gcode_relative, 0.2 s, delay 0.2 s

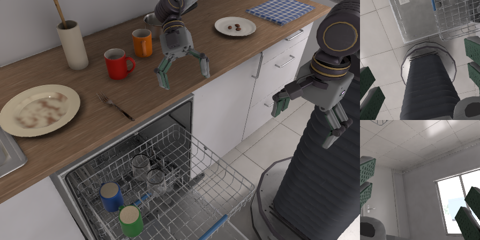R 559 -386 532, 39 72 -58, -65 66 38, 112. L 505 -59 569, 0 0 -100, 0 -100 0, 112. Camera 997 87 1021, -47 -53 -70, -75 67 0

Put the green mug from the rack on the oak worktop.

T1 G91 G1 X34.0 Y6.8 Z-14.0 A12.8 B4.3 C-14.3 S111.9
T2 G91 G1 X0.0 Y0.1 Z0.0
